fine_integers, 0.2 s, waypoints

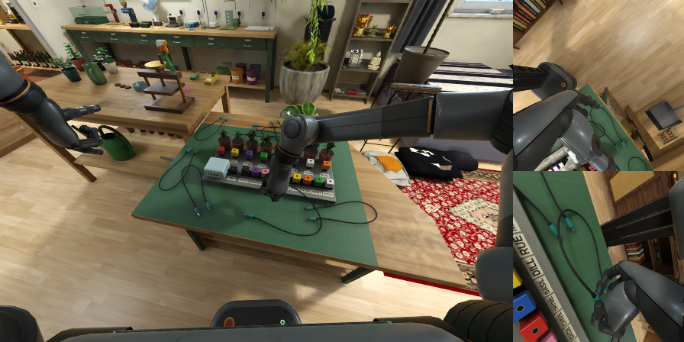R 467 -44 79, 39 43 -82, -91 4 -41, 0, tips 17 34 107, 25 57 109, 6 45 63, -14 43 56. L 534 417 258, 80 -21 -57, 57 -7 82, 71, tips 17 13 122, 29 -105 123, 6 -43 75, -13 -40 67. Base. Head -1 47. Camera 129 -2 527, 68 -2 -74, -3 -100 0
46702,-4417,7853,-18355,17348,191,0,1714,3437,10713,2482,5680,10906,560,4486,6335,-1355,4263,5595,53395,41741,25792,17344,14533,6902,7063,1683,1292,12186,2896,-10498,12350,560,-4343,7481,-1310,-4020,6672,0,0,0,-259,8275

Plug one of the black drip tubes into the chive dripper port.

47544,-5093,8430,-19605,16143,-1056,0,1824,4050,10409,2485,4912,10432,560,4493,6333,-1341,4235,5628,53417,41772,25771,17315,14551,6898,7095,1684,1263,12196,2906,-10497,12349,560,-4287,7537,-1291,-4022,6662,1,0,-1,-259,8275
